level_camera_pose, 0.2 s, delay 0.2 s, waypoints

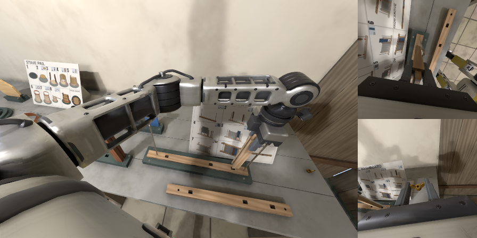R 579 252 159, -2 41 91, 100 0 2, 35. L 249 346 230, 0 100 0, -19 0 -98, 24. Base. Head 24 45. Camera 583, 0 70 71, 100 0 0
R645563290498541591600500502035 L562586308500600500481500402024 B500500500 E500500

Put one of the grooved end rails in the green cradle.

R645563290498541591600500502025 L562588308500600500482500402000
